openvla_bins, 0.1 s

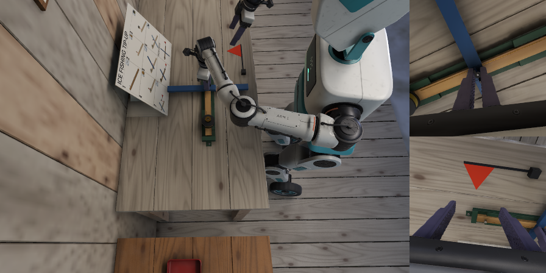R 131 -477 1222, -30 36 88, 0 93 -38, 89. L 12 -236 1208, 4 38 92, 25 -90 36, 12. Base. Camera 1074, -4 -38 -92

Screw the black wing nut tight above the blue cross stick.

128 128 128 128 128 128 178 128 128 128 130 144 167 0 128 128 128
